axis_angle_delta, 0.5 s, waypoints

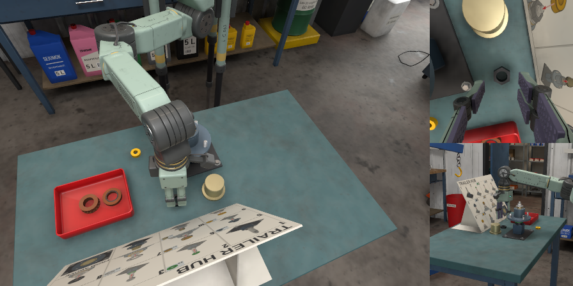R 833 -103 68, 0 0 -100, 100 -2 0, 47. Base. Camera 1107 -88 642, -57 14 -81, 15 99 7

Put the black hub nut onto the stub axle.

position: 0.1 0.0 -4.8; rotation: 0.03 -0.26 -0.96 0.5
base: 0.0 0.0 0.0
